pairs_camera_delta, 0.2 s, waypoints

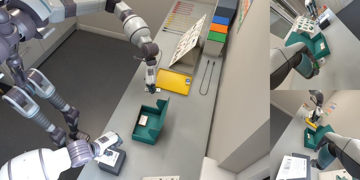R -103 290 958, 23 61 76, 66 -67 34, 19, tips 21 30 153, 23 86 155, 8 54 93. L 114 -5 1235, 23 61 75, 4 -78 62, 9, tips 22 -37 152, 24 -77 154, 9 -56 78. Base. Camera 1878, -1 -61 -79

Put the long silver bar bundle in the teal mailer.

R: position x=+0 y=+0 z=+0 grip=+1 thumb thumb_x=+0 thumb_y=+0 thumb_z=+0 index index_x=+0 index_y=+0 index_z=+0 middle middle_x=+0 middle_y=+1 middle_z=+0 | L: position x=-25 y=+14 z=-13 rotation rx=+0.5 ry=+5.4 rz=+7.5 grip=-9 thumb thumb_x=+2 thumb_y=-20 thumb_z=-6 index index_x=+4 index_y=+21 index_z=-8 middle middle_x=+0 middle_y=+0 middle_z=+0 | base forward=+0 left=+0 turn_left=+0.0
